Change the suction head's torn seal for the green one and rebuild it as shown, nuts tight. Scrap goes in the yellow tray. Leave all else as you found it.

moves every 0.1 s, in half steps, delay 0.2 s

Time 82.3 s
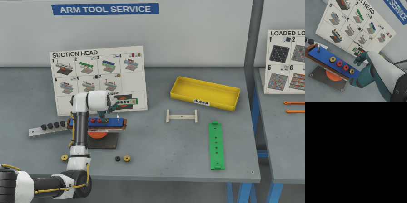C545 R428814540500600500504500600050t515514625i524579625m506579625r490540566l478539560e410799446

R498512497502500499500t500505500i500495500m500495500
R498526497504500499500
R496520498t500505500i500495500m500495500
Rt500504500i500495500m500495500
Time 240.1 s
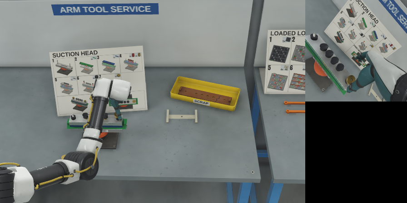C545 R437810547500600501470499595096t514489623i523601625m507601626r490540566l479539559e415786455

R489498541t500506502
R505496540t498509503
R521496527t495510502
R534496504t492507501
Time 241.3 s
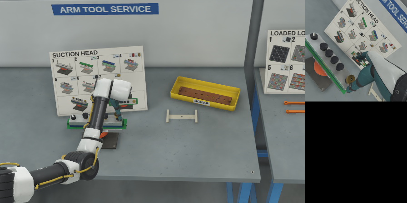C545 R438810547500600501470499595096t515489623i523601625m507601626r490540566l479539559e417785455

Rt500504501
hold
hold
Rt499501500
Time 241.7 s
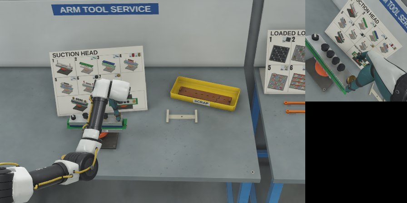C545 R438811547500600500470500595094t516492624i523601625m507601626r490540566l479539559e416785455

hold
R491496501
R478498510
R470498520
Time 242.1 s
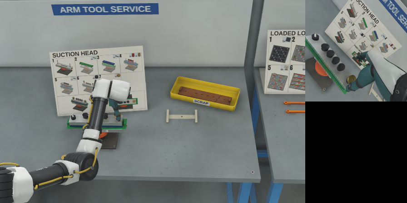C545 R438811547500600500470500595094t515492624i523601625m507601626r490540566l479539559e416785455

R473496532
R485496542t500505502
R502494542t497509503
R524496532t494509502
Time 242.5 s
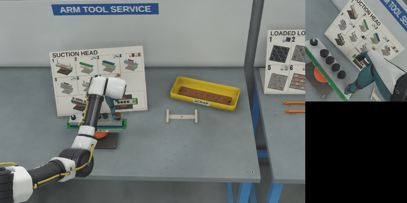C545 R433811553500600500471500596096t520487623i523601625m507601626r490540566l479539559e411783461

R545496513t492506501
R550496488t495502500
R537494458t500498500
R516494431500486500500
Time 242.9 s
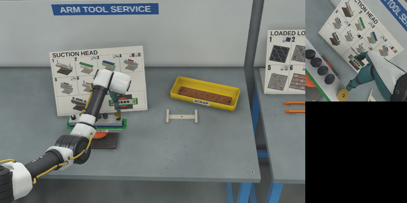C545 R441811557500600500470500595090t513496625i523601625m507601626r490540566l479539559e412775466

R492492409500450500500
R480492412500424500500
R487494448500420500500
R494496484498428501500
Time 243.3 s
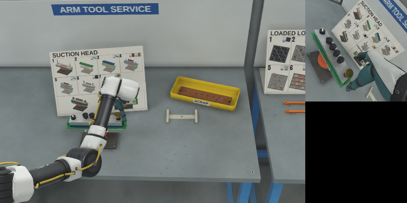C545 R441810540501600500443500582093t515493625i523601625m507601626r490540566l479539559e422781454

R493494500499444503500
R491494501501472502500
hold
hold
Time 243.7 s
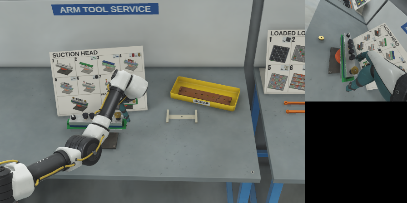C545 R441810539500600500416500554093t515493624i523601625m507601626r490540566l479539559e420771463

hold
hold
Rt500504500i500495500m500496500
Rt500511500i500487500m500489500
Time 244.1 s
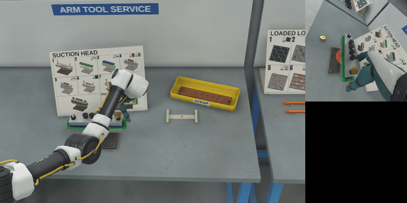C545 R441810539500600501416500554093t515493624i523601625m507601626r490540566l479539559e420771463

Rt500511500m500489500
Rt500510500i501488500m500489500
Rt500510500i501488500m500488500
Rt500511500i500487500m500488500
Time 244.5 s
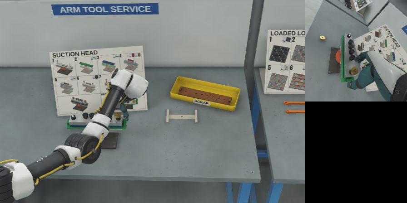C545 R441810539500600500416500554070t515504625i523588625m507590626r490540566l479539559e420771463

Rt500510500i500488500m500488500
Rt500509500i500488500m500488500
R498496497t500509500i500488500m500487500
Rt500510500i500488500m500487500
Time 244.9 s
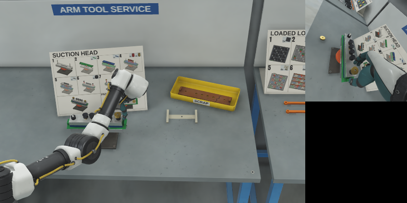C545 R441810539500600500416500554043t515516625i524573625m507575626r490540566l479539559e420771463

Rt500511500m500488500
Rt500512500i500499500m500494500
Rt500502499i499497499m500497498
Rt501511496i499492498m499493496r500501498l500501499
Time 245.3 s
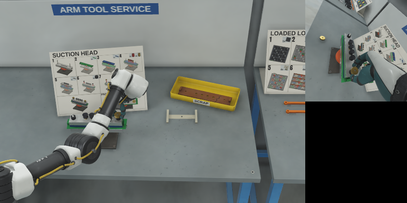C545 R441810539500600501416500554022t515527625i524564626m507563627r490540566l479539559e420771463

Rt503522491i498486495m499487493r500500497l500500497
Rt503528489i498484494m499484492l501500497
R499494496500502500500t503526490m499485493r500500497l501500497
R499494496499524498500t504528489i497483494m499484493r500500497l501501498
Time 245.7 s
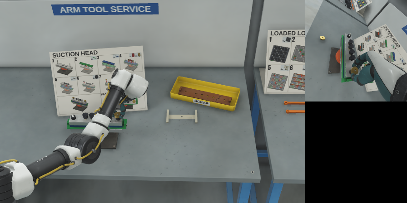C545 R441810539500600500416500554019t515529624i524562625m506563625r490540563l479539557e420771463

R499494496499550498500t504527490l500500498
R499494496500564500500m500484493r500500497l500500498
R499496496500578500500i496483494l500500498
R499496496499592498500
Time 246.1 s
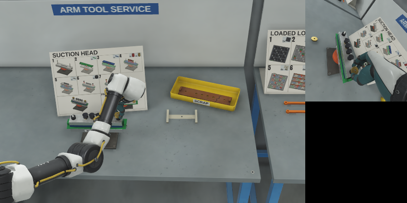C545 R441810539500600500435500576018t515530624i525562625m505563625r491540560l479539554e423780454

R499496496499600498500r500501498l500501498
R498496497500600500500
R499496496499600498500
R499496496499600498500t502526490i496482493r499501499l500501499
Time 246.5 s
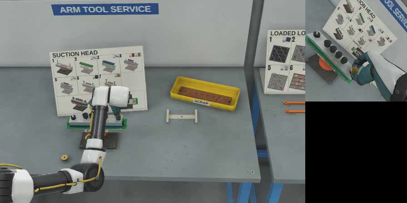C545 R441810539499600500498500600018t515530624i525562626m505563625r491541558l479540552e420792445

R499498496499600498500
R499496496499600498500
R498496494498600497500r500501499l500501499
R498496494498598497500
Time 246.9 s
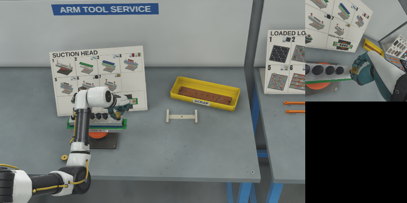C545 R441810539499600501565500576018t516530624i524562626m505562625r490542557l478541551e405797451

R497496495497598499500
R497496495497594499500t499527489m500486494r500501499
R497496495499564498500
R497496495499526498500
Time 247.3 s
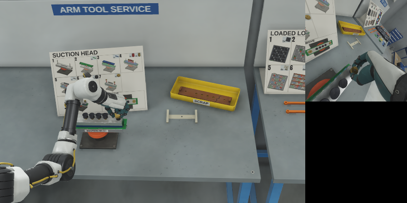C545 R441810539499600500599501516018t517529624i524562626m505561625r490542556l478542550e393791463

hold
hold
Rt499522492i498485495m500488495
Rt500509498i499494499m500495499
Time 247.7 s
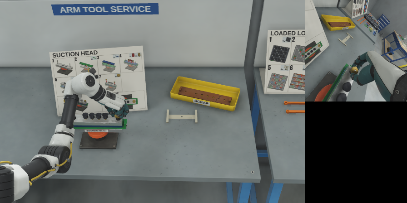C545 R441810539500600500600500504018t516529624i525562625m505562625r490543556l478542550e392789465

Rt500499500i500501500m500501500
R497496495t500497500i499503500m500503500
R497496495t499495499i499505499m500505499
Rt499491500i499510499m500511499r500499502l500499501
Rt499493500i499510499m501509500r500498506l501498505
Rt499497501i500506500r500499504l500498504
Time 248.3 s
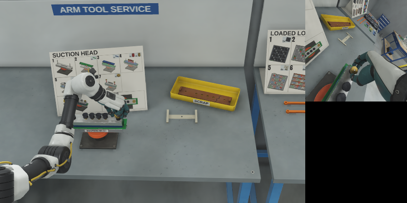C545 R441810539500600500600500504026t516525624i524567625m505566625r490543556l478542550e392789465

R497496499500496500500i500501500r500499507l501498506
R499498498500460500500
R499498498500418500500r500499505l501499504
R499496496500396500500i500499500
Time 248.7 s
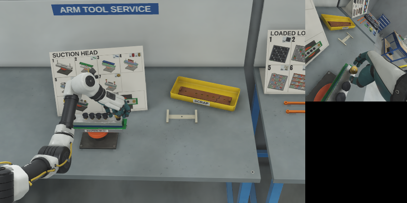C545 R441810539500600500600500509039t515520624i524574625m506573625r490541562l478539556e393790463

R499494496503392501500
R499496498503390501500l500500501
R497496499501388502500
R494494499501390502500
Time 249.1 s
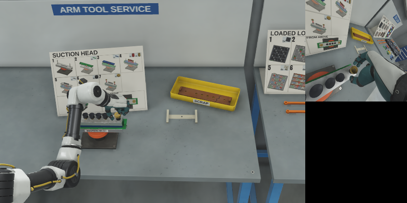C545 R441810539500600499567500574038t515520625i524573625m506573625r490540566l479539559e406797450

R496494498501392502500
R496496498502394503500
R499494498502398503500
R499492498502404503500
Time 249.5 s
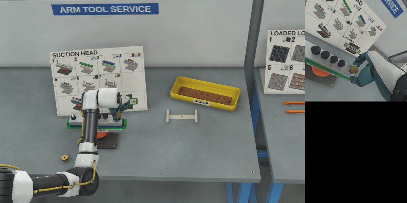C545 R441811539501600499494501600038t515520625i524573625m506573625r490540566l479539559e421790446

R497492499501414502500
R496494498501424502500
R494494499501452502500
hold
